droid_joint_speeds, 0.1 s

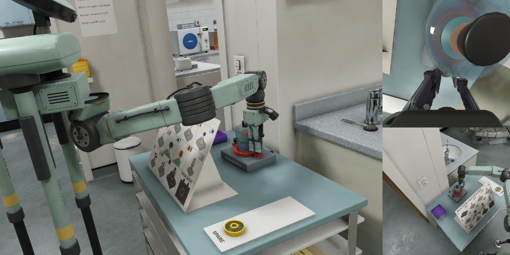R joints 40 103 -93 89 -77 87 104, 781 52 88, 0 0 -100, 82 57 0, 23. Torso joints 608. Base. Camera 382 -971 547, 14 94 -32, 97 -19 -12

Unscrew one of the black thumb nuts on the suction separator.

[0.00, -0.08, 0.09, 0.00, -0.09, 0.09, -1.85, 0.84, 0.000, 0.000, 0.000, 0.00]
